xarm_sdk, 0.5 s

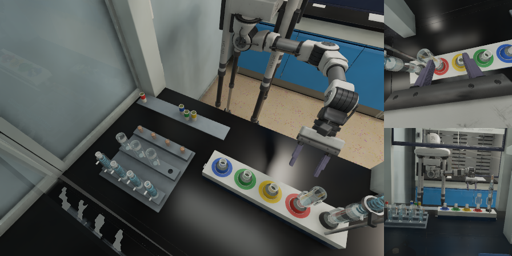R 790 423 278, 71 0 -71, 0 -100 0, 62. Base. Camera 1169 265 862, -47 -32 -82, -51 86 -4
arm.set_servo_cartesian([790.0, 423.3, 277.8, -179.8, -45.1, 0.0])
arm.set_gripper_position(482)
base.move(0.0, 0.0, 0.0)

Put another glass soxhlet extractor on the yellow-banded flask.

arm.set_servo_cartesian([805.2, 293.5, 268.5, -180.0, -45.1, 0.0])
base.move(-0.2, 0.1, 0.0)
